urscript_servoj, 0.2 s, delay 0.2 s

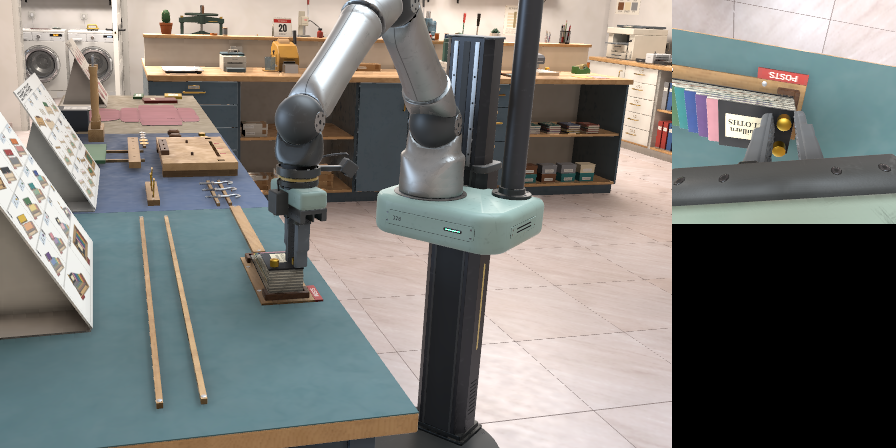R joints -10 42 -2 85 1 53 32, 626 89 70, 0 -1 -100, 41 91 0, 21. Torso joints 529. Camera 1545 837 471, -78 -57 -28, -60 80 4
servoj([-0.1704, 0.7303, -0.0281, 1.4793, 0.0166, 0.9320, 0.5591])
rq_move(206)
set_torso([0.529])

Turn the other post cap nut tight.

servoj([-0.0255, 0.7393, 0.1919, 1.4766, -0.1672, 0.9437, -0.2548])
